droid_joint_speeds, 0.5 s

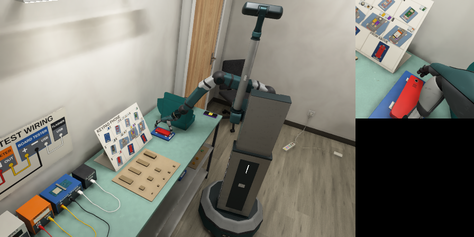R joints -98 72 78 -11 25, -63 672 45, -27 8 -96, 21 98 2, 96, tips 15 -23 116, 21 117 117, 4 118 119. Torso joints 790. Base. Camera -1516 258 1150, 82 17 -55, 27 -96 9

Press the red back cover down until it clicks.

[0.00, -0.03, 0.02, 0.01, 0.00, 0.00, 0.001, 0.008, 0.004, 0.001, -0.012, 0.007, 0.000, -0.012, 0.007, 0.000, 0.000, 0.000, 0.000]
